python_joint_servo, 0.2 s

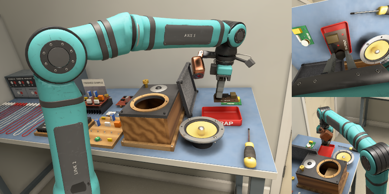R joints 44 4 98 6 85 -138, 516 -403 125, -1 14 -99, -100 -7 0, 29. Camera -232 -413 476, 84 36 -42, 33 -93 -15
arm.servo_j([0.760, 0.061, 1.705, 0.098, 1.481, -2.410])
arm.gripper.move(0.029)

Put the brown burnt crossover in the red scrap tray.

arm.servo_j([0.763, 0.079, 1.751, 0.096, 1.417, -2.420])
arm.gripper.move(0.000)
